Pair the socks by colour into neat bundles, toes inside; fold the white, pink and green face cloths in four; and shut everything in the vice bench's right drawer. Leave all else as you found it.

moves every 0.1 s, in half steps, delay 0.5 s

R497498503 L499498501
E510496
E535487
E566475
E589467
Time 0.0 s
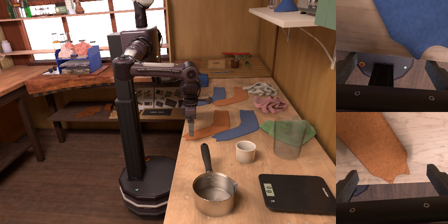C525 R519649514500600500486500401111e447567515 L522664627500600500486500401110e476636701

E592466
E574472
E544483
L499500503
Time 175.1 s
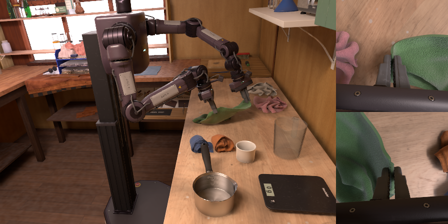C525 R552634529539592491484498401007e453609493 L599634556539591487414532460004e535540624

R522460488486482487500 L495460520496494485500
R523458487484482488500 L495460520494496485500
R523462487482482486500 L495462520494496485500e493482533
R525460487482482486500 L495460518492496486500e494480531
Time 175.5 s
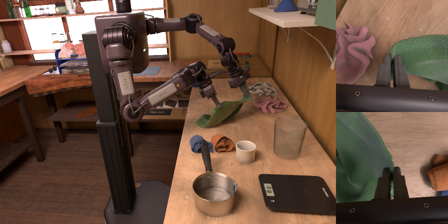C525 R555626527549587494497495400005e452608491 L600626559549587495420542456004e535536625

R528458488482482488500 L492456517492498486500
R529454492482482488500 L493454519492496486500
R531450493483484490500 L493450519492496488500
R534448495483484492500 L493450519493496490500
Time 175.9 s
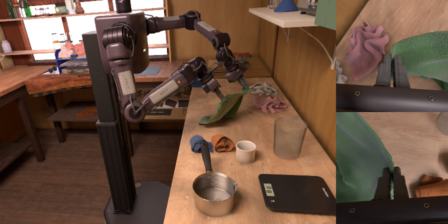C525 R562616523560579492511482402005e456606486 L599617564560580494429550450004e533532635

R536448494485486492500 L490448517493494491500
R536448494485486492500 L490448515493494491500e488480522
R536448494485486492500 L489450513493496491500e489480520
R536450494485488492500 L489450511495496491500
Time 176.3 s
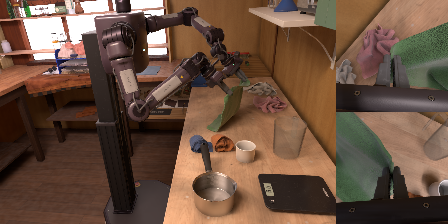C525 R568607521569572491522467408005e463604483 L598607568568573491436554445004e531528644

R536450494486490494500 L487448512495494491500
R534452495488492493500 L486452510494494493500
R524462495492494494500 L490464507
R513476496495496497500 L493478506499498498500
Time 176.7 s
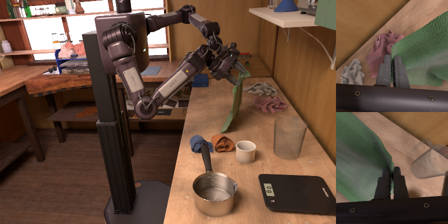C525 R577596520574567490530455416005e471603486 L596596572573567490441555440004e528524650

hold
R499496498 L496496501499500498500
hold
hold
